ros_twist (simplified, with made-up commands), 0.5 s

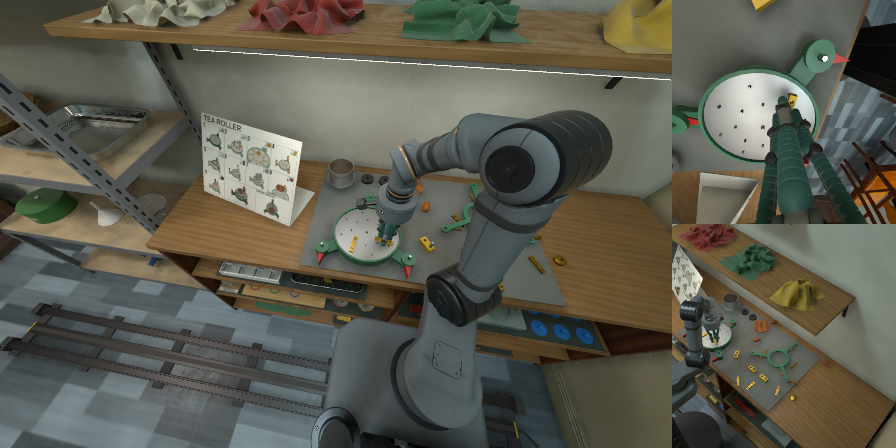R 417 100 76, -1 0 -100, -64 -77 0, 19. Base. Camera 12 182 675, 58 11 -81, 18 -98 0

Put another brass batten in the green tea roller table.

twist: {linear: {x: 0.001, y: 0.000, z: -0.010}, angular: {x: -0.01, y: -0.01, z: 0.01}}
gripper: {position: 0.010}
cmd_vel: {linear: {x: 0.000, y: 0.000}, angular: {z: 0.000}}
